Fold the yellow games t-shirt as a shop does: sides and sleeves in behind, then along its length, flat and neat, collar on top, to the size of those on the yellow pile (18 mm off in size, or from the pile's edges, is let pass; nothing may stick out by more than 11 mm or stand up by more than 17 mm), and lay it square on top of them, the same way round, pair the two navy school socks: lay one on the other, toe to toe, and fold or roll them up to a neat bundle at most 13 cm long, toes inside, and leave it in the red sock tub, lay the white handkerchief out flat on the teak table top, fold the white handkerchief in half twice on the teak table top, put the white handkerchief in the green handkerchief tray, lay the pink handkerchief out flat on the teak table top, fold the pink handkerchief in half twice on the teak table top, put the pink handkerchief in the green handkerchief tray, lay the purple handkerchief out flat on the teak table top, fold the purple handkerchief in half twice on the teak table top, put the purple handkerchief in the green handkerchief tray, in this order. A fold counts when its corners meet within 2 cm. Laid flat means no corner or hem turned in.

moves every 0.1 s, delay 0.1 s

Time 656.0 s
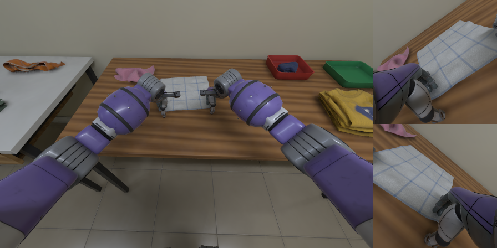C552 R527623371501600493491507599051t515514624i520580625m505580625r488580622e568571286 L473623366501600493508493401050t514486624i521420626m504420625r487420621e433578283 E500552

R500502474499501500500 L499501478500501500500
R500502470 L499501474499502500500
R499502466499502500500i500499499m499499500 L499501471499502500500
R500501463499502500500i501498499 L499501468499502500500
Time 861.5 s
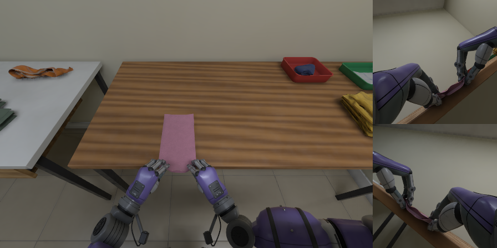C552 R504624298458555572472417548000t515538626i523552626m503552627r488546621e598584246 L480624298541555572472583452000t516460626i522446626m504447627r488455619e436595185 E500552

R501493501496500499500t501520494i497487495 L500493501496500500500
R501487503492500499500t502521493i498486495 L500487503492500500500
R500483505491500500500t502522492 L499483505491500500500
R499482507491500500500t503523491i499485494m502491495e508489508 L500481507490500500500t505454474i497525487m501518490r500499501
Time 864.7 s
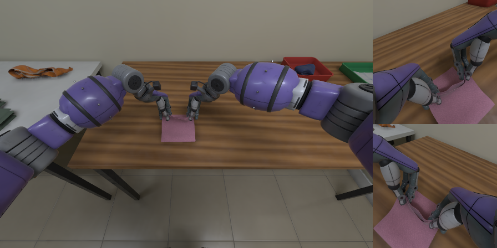C552 R503612347474590466475528593000t514543625i522551626m504550627r489542619e579549293 L480612347526590466475472407000t516458626i521445626m504447628r489459618e415568282 E500552

hold
L500502501
R502504501 L500502502
R503506504 L501505505500499501500
R503509507499501498500 L502507508499499502500
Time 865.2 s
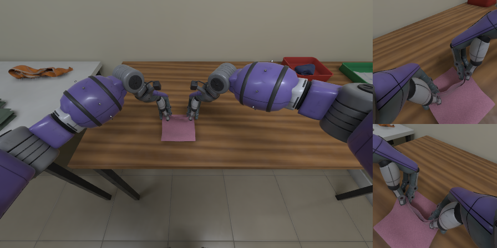C552 R503613348474590465475528593000t514543625i522551626m503550627r489541619e578549293 L480613347526590465475472407000t516458626i521445626m504447628r489459618e415568282 E500552

R503511509498501498500 L501509511498499501500
R502512511497501498500 L500510513498499501500
R502512511497501498500 L500511512498499501500
R502512510497501498500 L501511511498500501500
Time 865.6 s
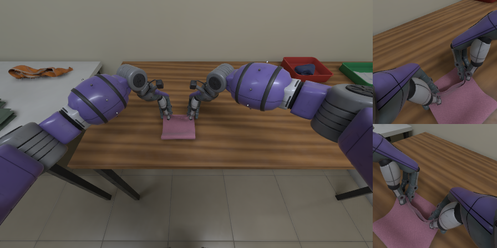C552 R503616351475590463476531592000t514543625i522551626m503550627r489541619e574550295 L480615351525589463477468408000t516458626i521445626m504447628r489459618e419567285 E500552

R502512509497501498500 L501511510498500501500
R502511507 L500510508498499501500
R502509505498500498500 L500508506498499501500
R502507503 L500506504
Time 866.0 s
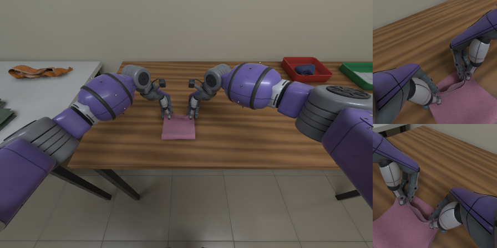C552 R503619355476589460477535591000t514543625i522551626m503550627r489541619e568552296 L480619355524588459477464409000t516458626i521445626m504447628r489459618e425567287 E500552

R502505501499501499500
hold
hold
L500502501
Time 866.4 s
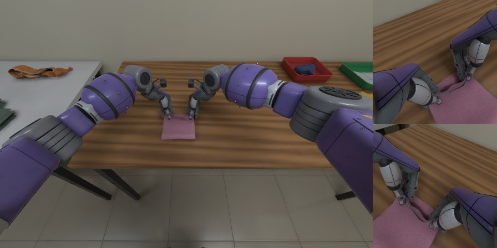C552 R503621356477588459478537590000t514543625i522551626m503550627r489541619e566553297 L480620356524588459478463410000t516458626i521445626m504447628r489459618e426566288 E500552

hold
R502502500
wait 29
R501502500507499499500t507543474i496472485m503485491r500501501 L500501501507501501500t505455473i497527486m502519489r500499501
R501502501513497499500t505528486i497483492m502493494r499507502e516497496 L501501501513502501500t503471486i498517492m501510493r499493502
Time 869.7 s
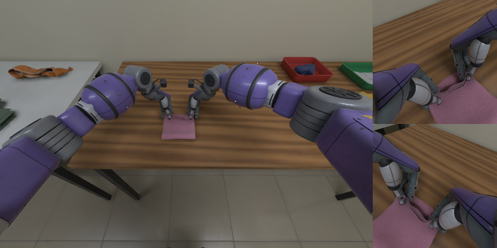C552 R503621356477589460478536591000t514543625i522551626m503550627r489542619e566553296 L480620356523588460478464409000t516458626i521445626m504447628r489459618e426566288 E500552

R501501500514497499500t502503497i499500498m501506499r499511502 L502501500514502500500t500496496i499502497m501499496r499489502
R501501500512498499500t501500499i498499499m501501498r499508502 L502500501513502500500t499501499i500504499m501501498r499490502
R500501501511498500500t501493500i497504499m500506499r499510501 L502501501512502500500t499507499i502498499m500496498r500490501
R499500501511498500500t502495500i498501499m501502499r500504501 L502500501511502500500i501500500m500498499r500494501
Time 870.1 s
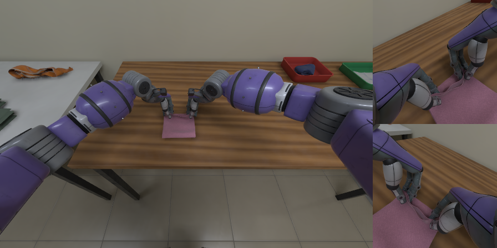C552 R503621357479595477474518595000t514541624i522554626m504554626r488551621e572552295 L480620357521595477475483405000t516460625i521444626m504446626r487448621e421569284 E500552

R499500500511498500500t502490499i499507498m501508499r500508500 L501500501510502500500t499510499i500492499m500492499r500491500
R499499500510498500500t500497500i500503500m500502500r500503500 L501499501510502500500t500503500i500497500m500497500r500496500
R499499501509498500500t500494500i501507500m500506500r500507500 L502499501510502500500t500506500i500493500m500493500r500493500
R498499502509498500500i501505501r500505500 L502498502509502500500t500503501i500496501m500496501
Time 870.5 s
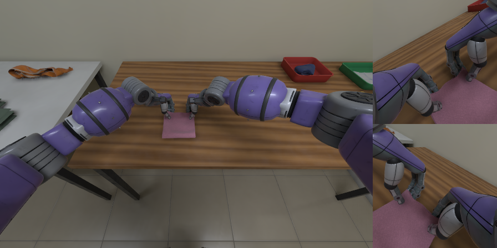C552 R503620358480598491471503596011t515534624i520559625m504559625r487559621e576553293 L481620358521597491472497404013t515468624i521440625m504440625r488440621e418572280 E500552

R499499502t500491500i500509500m500509500r500510500 L501499502505501500500t500508500i500491500m500491500r500491500
R499500503t500492500i500508500m500509500r500509500 L501500503502500500500t500507500m500493500r500493500
R500501505i500506500 L501501505m500495500
R500502506 L500502507
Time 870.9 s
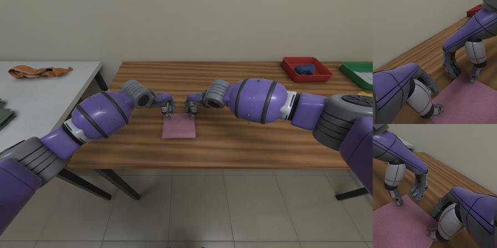C552 R502620359480598497470497595028t515525624i521569625m504569625r487569621e577554292 L481620359520598497471503404029t515475624i521431625m504431625r487430621e417573279 E500552

R500502508 L500502508
R499502509 L500502508
R500502509 L500502508
R500502507 L500502507
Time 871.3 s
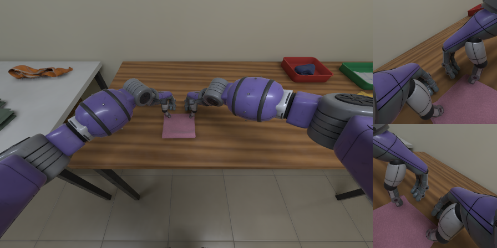C552 R502621363480598497470497595031t515524624i521570625m504571625r488571621e575554293 L481621363520598497471503404031t515476624i521430625m504430625r487430621e419572280 E500552

R500501504 L500502504
hold
L500500500
hold
Rt500499500i500501500 Le498496501
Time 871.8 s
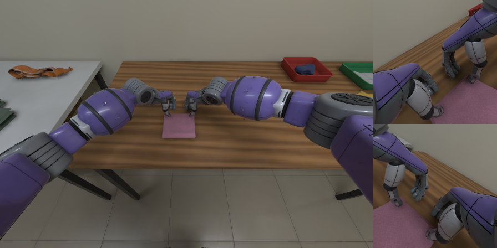C552 R502621364480598497470497595032t515524624i521570625m504571625r488571621e573554294 L481621364520598497471503404031t515476624i521430625m504430625r487430621e420572281 E500552

R501497500 L500497501
R501495500t500498500m500501500r500501500 L499494501
R501493500 L499493500
R501491500t500498500i500502500m500502500r500502500e503492502 L498492500
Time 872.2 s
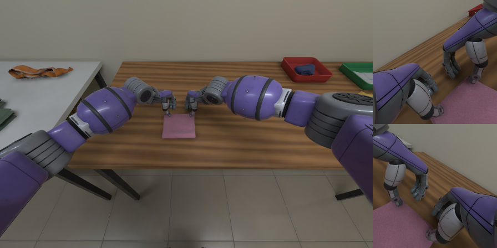C552 R503621364480598497470497595033t515523624i521571625m504571625r488571621e574554294 L481620364520598497471503404031t515476624i521430625m504430625r487430621e420571282 E500552

R502490501 L497490500
R502489501t500498500i500502500m500502500r500502500 L497488500
R501490500 L497487500
R500489499t500498500i500502500m500502500r500502500 L496486499t500501500i500498500m500499500r500498500
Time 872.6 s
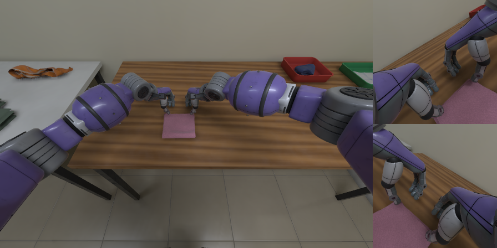C552 R503616364480598497470497595037t515521624i521573625m504573625r487573621e575551294 L480616364520598497471503404031t515476624i521430625m504430625r487430621e418570282 E500552

R500490499500501499500 L494485498500500501500
R500491498500502498500t500498500r500502500 L491484497500499503500t500503500i500498500m500498500r500498500
R500492495499503497500i500501500 L488484495500499504500m500498500
R499492492499504496500t500498500i500501500m500501500 L483483493500499504500t500503500i500498500m500497500r500498500
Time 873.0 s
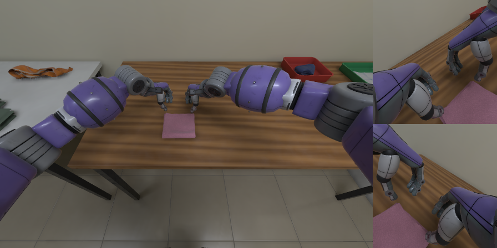C552 R503612364481598497472497596040t515519624i521575625m504575625r487575621e576549294 L478610363519598498472503404034t515478624i521428625m504429625r487428621e415567282 E500552

R499492489499504496500r500501500 L478482491500499504500
R499492485499504496500i500502500m500502500r500501500 L474482489500499504500t500502500i500497500m500498500r500497500
R499493481499504495500i500501500r500501500 L471482488500499504500r500498500
R499494478499504495500t500498500i500502500r500501500 L468482487500498503500t501502500i500498500m500498500r500498500
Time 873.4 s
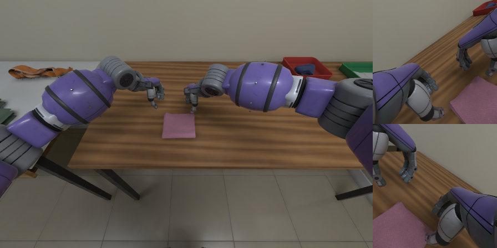C552 R503609359486599497477500597043t515518624i521576625m504576625r487577621e577547294 L468602360513599499473502404039t514480624i521426625m504426625r487425621e408564279 E500552

R499495475498504496500i500501500m500501500r500501500e503494500 L464482485500498503500
R498495473498504496500i500501500m500501500r500502500e503493500 L462483484500499504500t500503500i500498500m500498500r500498500
R498495473499504496500 L461484484500499504500t500502500
R498497472499504496500t500499500i500501500m500501500 L461484484500499503500t500502500i500498500m500498500r500498500
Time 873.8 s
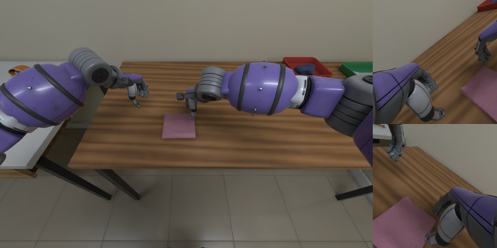C552 R503606349492600496483503599046t515516624i521577625m504578625r487578621e579545294 L453595354507600500476501403044t515482624i521424625m504424625r487423621e397559272 E500552

R498498473498503496500 L463485484500499503500e476482478
R498499473498503497500i500501500m500501500r500501500 L464486485t500502500i499499500m500498500r500498500
R498499475499503497500 L466488486500500502500r500499500
R498499478499503497500t500499500i500501500m500501500 L469489487500499502500i500499500r500499500
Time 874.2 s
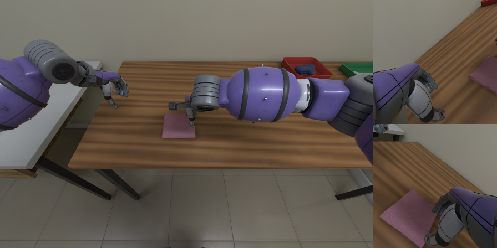C552 R502605337497600495489505599048t515515624i521578625m504578625r487579621e579545294 L437588347503600500477501403047t515484624i521422625m504422625r487421621e387552263 E500552

R498499481e497498502 L473490488500499502500
R499500484499501498500 L478493490499500502500
R500500491 L487496495
hold
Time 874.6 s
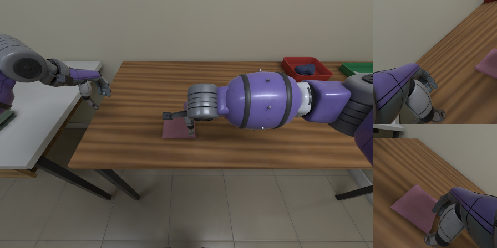C552 R502605329500600494492506600050t514515624i521579625m504579625r487580621e579545294 L425584342500600500478500403049t515485624i521421625m504421625r487421621e381546255 E500552

hold
hold
R495504501500501500500 L505500496502503499500
R491509502500502500500 L510499492505506498500
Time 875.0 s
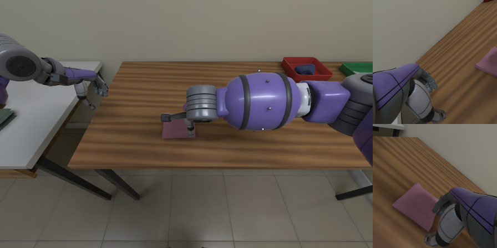C552 R502605328501600494492506600050t514515624i521579625m504579625r487580621e578545294 L424584341500600500477500403049t515485624i521421625m504421625r487421621e380546254 E500552

R488513503499503500500 L513499488507509497500
R486515505500503501500 L516499486508511497500
R484516505500503501500 L518498485509512497500
R484516504500503500500 L518498485509512496500
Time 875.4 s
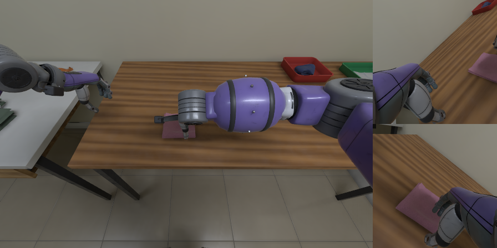C552 R497610329500600493496507600050t514515624i521579625m504579625r487580621e573548296 L430583337504600509466510407049t515485624i521421625m504421625r487421621e378544248 E500552

R486513504500502500500 L515499487507510496500
R490510503500502500500 L511500491505508498500
R495506502 L506500495503504499500
hold
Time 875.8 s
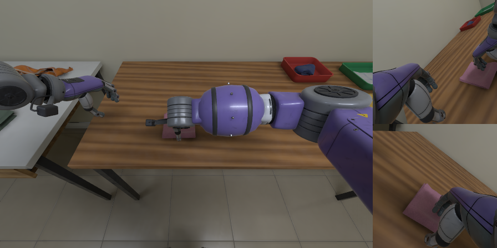C552 R491615331500600492500508600050t514515624i521579625m504579625r487580621e566552297 L436582332510598519453521414049t515485624i521421625m504421625r487421621e376541242 E500552

hold
hold
R500505501e500499500
R500511501501499500500e499502499
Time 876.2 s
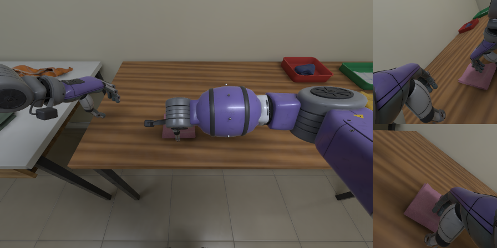C552 R491616331500600493500507600050t514515624i521579625m504579625r487580621e565553297 L437582332511597520452523415049t515485624i521421625m504421625r487421621e376541242 E500552

R500512500e499505499
R500512499e499506498
R500509500
R500506500
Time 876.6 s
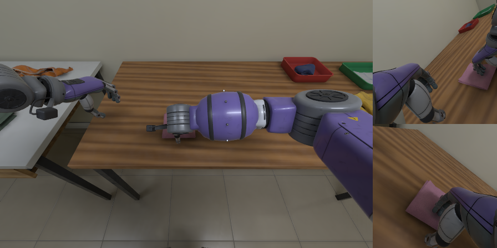C552 R491621331500600493499507600050t514515624i521579625m504579625r487580621e564555296 L437582332511597520452523415049t515485624i521421625m504421625r487421621e376541242 E500552

R500504498
R500502496
R501501492
R501501488
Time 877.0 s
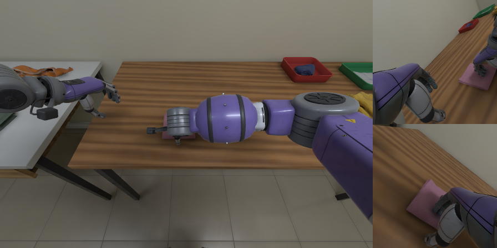C552 R491623330500600494499506600050t514515624i521579625m504580625r487580621e564556296 L437583332511597520452523415049t515485624i521421625m504421625r487421621e376541242 E500552

R502501485
R502501483
R502501480
R502501479i499500501m500499501e503501499
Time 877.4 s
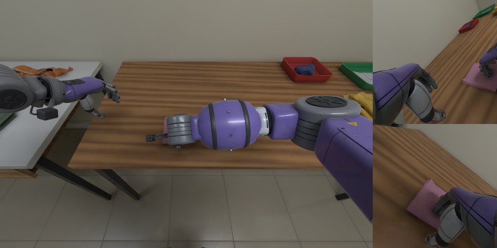C552 R492623324500600494499506600050t514515624i521579625m504580625r487580621e566557295 L437583332511597520452523415049t515485624i521421625m504421625r487421621e376541242 E500552

R502501479
R501501479499500500500
R501502480i500499500
R502502481
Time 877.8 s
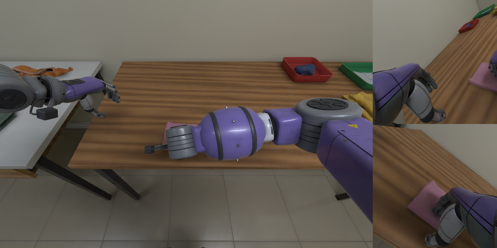C552 R492622315500600494499506600050t514514624i520580626m504579626r487580621e567558294 L437583332511597520452523415049t515485624i521421625m504421625r487421621e376541242 E500552

R502502483
R502502485500500500500
R501504486505500500500e498505499
R501505486510500500500i501499499e494507498
